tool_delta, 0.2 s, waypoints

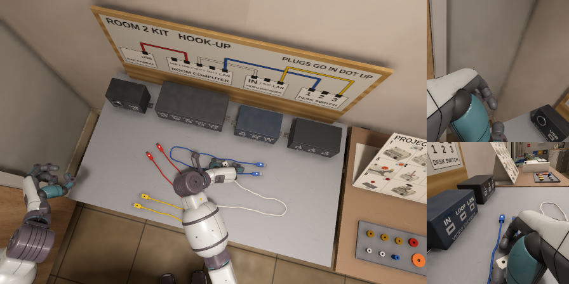R 62 1155 246, 15 81 56, 97 0 -25, 23, tips 23 27 133, 25 87 135, 9 54 87. L -476 880 159, 34 69 64, 89 0 -47, 14, tips 24 -34 134, 26 -82 136, 9 -55 93. Base. Camera 1160, 0 96 28, 100 0 0

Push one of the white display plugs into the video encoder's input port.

R500500500500500500501t501500500i500500500m500501504 L500500500500500500499t500500499i500500500m500500500 B500500500
